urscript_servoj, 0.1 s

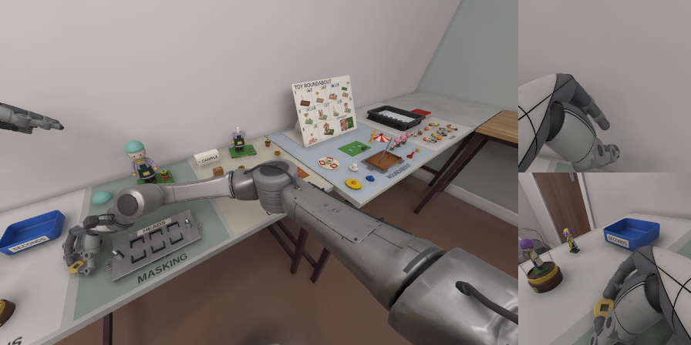R joints 83 -2 -83 63 -64 29 -164, 393 411 5, -60 37 -71, 53 85 0, 15, tips 16 28 122, 18 71 123, 7 47 74, -11 44 66. L joints 67 109 -68 120 58 -29 123, 650 468 270, 58 -59 -57, -71 -70 1, 12, tips 15 -31 134, 17 -71 136, 7 -47 80, -10 -44 71. Torso joints 553. Base. Camera 139 -8 463, 77 -10 -62, -13 -99 0
servoj([1.4501, -0.0406, -1.4459, 1.1054, -1.1090, 0.5041, -2.8579]) # right
rq_move(218) # right
set_thumb([0.016, 0.028, 0.122]) # right
set_index([0.018, 0.071, 0.123]) # right
set_middle([0.007, 0.047, 0.074]) # right
set_ring([-0.011, 0.044, 0.066]) # right
servoj([1.1717, 1.8950, -1.1784, 2.0858, 1.0070, -0.5140, 2.1458]) # left
rq_move(225) # left
set_thumb([0.015, -0.031, 0.134]) # left
set_index([0.017, -0.071, 0.136]) # left
set_middle([0.007, -0.047, 0.080]) # left
set_ring([-0.010, -0.044, 0.071]) # left
set_torso([0.553])
set_base([0.000, 0.000, 0.0000])

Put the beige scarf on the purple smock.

servoj([1.4046, -0.0528, -1.3846, 1.0944, -1.2018, 0.5526, -2.8296]) # right
rq_move(254) # right
set_thumb([0.016, 0.033, 0.121]) # right
set_index([0.019, 0.066, 0.122]) # right
set_middle([0.007, 0.047, 0.072]) # right
set_ring([-0.011, 0.044, 0.064]) # right
servoj([1.1693, 1.8948, -1.1801, 2.0858, 1.0014, -0.5112, 2.1500]) # left
rq_move(224) # left
set_index([0.016, -0.071, 0.136]) # left
set_ring([-0.010, -0.043, 0.070]) # left
set_torso([0.554])
set_base([0.000, 0.000, -0.0004])
